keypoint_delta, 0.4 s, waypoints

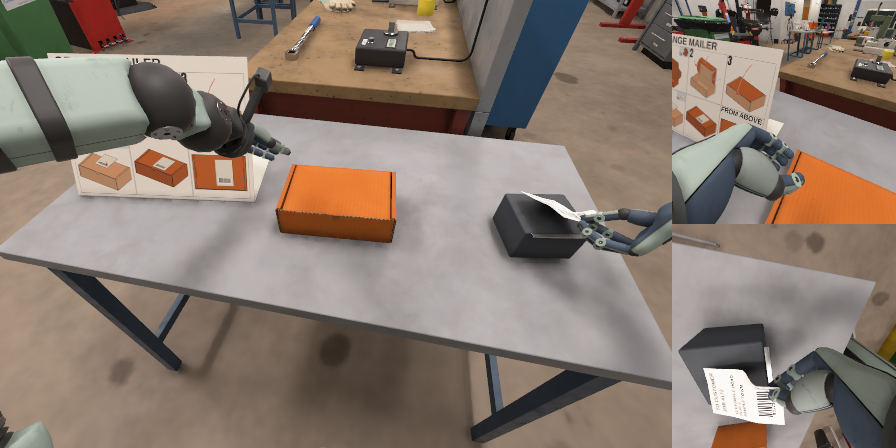R 416 375 349, -63 37 68, -4 86 -50, 0, tips 12 34 104, 19 40 105, 4 44 104, -10 38 102. L -103 319 483, 65 67 36, 63 -22 -75, 20, tips 12 -23 104, 17 -56 105, 3 -56 105, -10 -56 102. Base. Camera 495, 0 73 68, 100 0 0

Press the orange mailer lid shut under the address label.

R501443524499515491499513488t502508498i498496498m500499499r500501500 L536537560510488493508502486t500500500i500500500m500500500r500501500 B499501500
